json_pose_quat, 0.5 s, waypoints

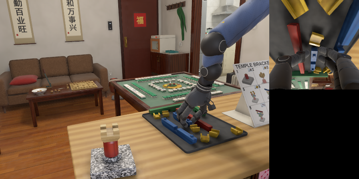R 714 135 38, 39 8 -92, -10 99 4, 28, tips 0 -26 176, 15 25 178, -15 24 178. Base. Camera -14 601 430, 92 -28 -27, -30 -95 -4
{"arm": {"position": [0.714, 0.135, 0.038], "rotation": [0.199, -0.046, 0.978, 0.032], "gripper": 0.028, "thumb": [0.000, -0.026, 0.176], "index": [0.015, 0.025, 0.178], "middle": [-0.015, 0.024, 0.178]}, "base": [0.000, 0.000, 0.000]}

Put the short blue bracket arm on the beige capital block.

{"arm": {"position": [0.714, 0.134, 0.036], "rotation": [0.200, -0.047, 0.978, 0.032], "gripper": 0.009, "thumb": [0.000, -0.018, 0.176], "index": [0.015, 0.017, 0.178], "middle": [-0.015, 0.017, 0.178]}}
